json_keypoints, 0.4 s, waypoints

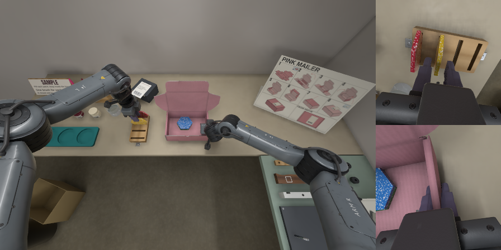R 603 -110 28, 57 1 -82, 1 -100 0, 13. L 621 274 99, 0 0 -100, -100 0 0, 26. Base. Head 0 62. Camera 224 0 750, 47 0 -88, 0 -100 0
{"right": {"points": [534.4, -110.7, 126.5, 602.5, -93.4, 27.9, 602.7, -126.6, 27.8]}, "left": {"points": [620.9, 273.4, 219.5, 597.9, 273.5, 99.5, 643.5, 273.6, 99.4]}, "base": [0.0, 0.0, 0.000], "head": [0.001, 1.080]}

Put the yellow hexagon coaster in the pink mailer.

{"right": {"points": [533.5, -111.3, 125.1, 602.5, -96.7, 27.0, 602.8, -124.3, 27.0]}, "left": {"points": [620.9, 273.9, 185.3, 611.7, 273.3, 65.2, 631.7, 273.3, 65.4]}, "base": [-0.1, 0.2, 0.000], "head": [-0.008, 1.073]}
